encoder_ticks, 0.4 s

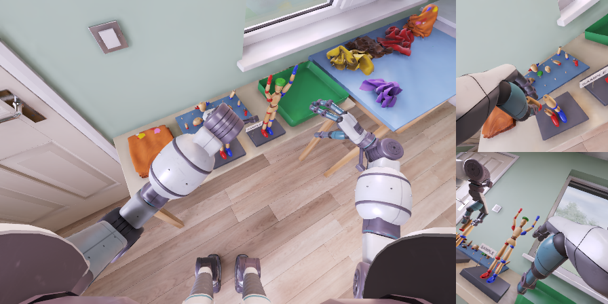R joints 9 21 21 89 116 -69 -88, 592 -353 899, 56 66 -50, 33 38 87, 119, tips 21 -14 152, 30 130 154, 6 130 154. L joints 27 16 -42 121 -12 -108 64, 536 46 884, 0 0 -100, -89 -45 0, 11, tips 21 -42 153, 34 -72 154, 9 -73 155. Torso joints 546. Base. Camera 123 1 1506, 47 0 -88, 1 -100 0
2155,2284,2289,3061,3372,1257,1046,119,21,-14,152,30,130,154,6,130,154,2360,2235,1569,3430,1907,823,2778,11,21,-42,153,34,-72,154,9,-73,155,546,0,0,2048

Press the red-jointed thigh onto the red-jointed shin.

2154,2284,2289,3061,3372,1257,1046,119,21,-14,152,30,130,154,6,130,155,2361,2228,1557,3425,1893,819,2781,0,22,-58,148,33,-65,152,9,-64,151,546,0,0,2048
